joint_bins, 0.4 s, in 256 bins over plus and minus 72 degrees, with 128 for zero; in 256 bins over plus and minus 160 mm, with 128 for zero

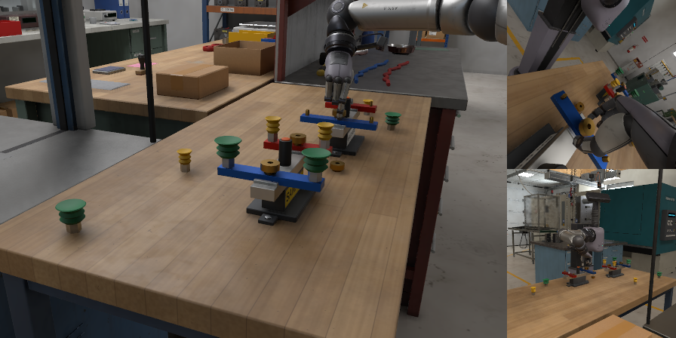R joints 143 83 29 67 132 100 69, 365 -467 975, -1 -1 -100, -5 100 -1, 20, tips 13 17 104, 12 63 106, 5 36 61, -8 34 55. Torso joints 773. Base. Camera 288 456 1204, 25 -90 -37, -96 -27 2

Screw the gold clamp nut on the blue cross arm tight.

117 108 126 131 108 142 58 63 128 128 128 128 128 128 128 128 128 128 128 128 128 128 128 128
